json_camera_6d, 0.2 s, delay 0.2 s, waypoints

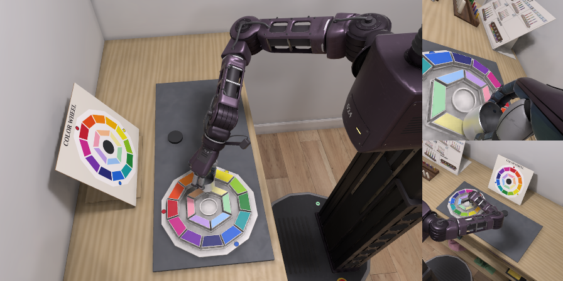R -14 112 914, 2 59 81, -61 65 -46, 39, tips 13 12 105, 20 65 105, 5 64 105, -8 34 48, -18 34 44. Base. Camera 893, -2 -59 -81
{"arm": {"position": [-0.014, 0.112, 0.914], "rotation": [0.793, 0.484, -0.370, -0.609, 0.648, -0.457], "gripper": 0.039, "thumb": [0.013, 0.012, 0.105], "index": [0.020, 0.065, 0.105], "middle": [0.005, 0.064, 0.105], "ring": [-0.008, 0.034, 0.048], "little": [-0.018, 0.034, 0.044]}, "base": [0.000, 0.000, 0.000]}

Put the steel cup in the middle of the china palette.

{"arm": {"position": [-0.009, 0.168, 0.897], "rotation": [0.794, 0.482, -0.370, -0.608, 0.646, -0.462], "gripper": 0.025, "thumb": [0.014, 0.026, 0.102], "index": [0.019, 0.057, 0.104], "middle": [0.005, 0.057, 0.103], "ring": [-0.008, 0.035, 0.047], "little": [-0.018, 0.034, 0.044]}, "base": [0.000, 0.001, -0.001]}
